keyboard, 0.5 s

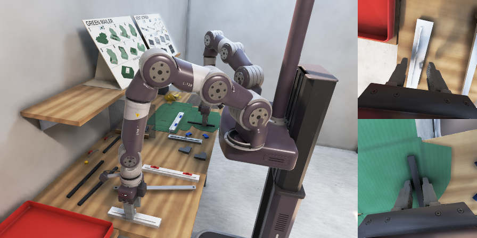R 188 664 1316, 0 100 0, -25 0 -97, 26. L -129 637 594, 1 100 0, 25 0 97, 45. Base. Camera 681, 2 44 90, 100 -4 0

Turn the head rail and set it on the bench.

R> r20
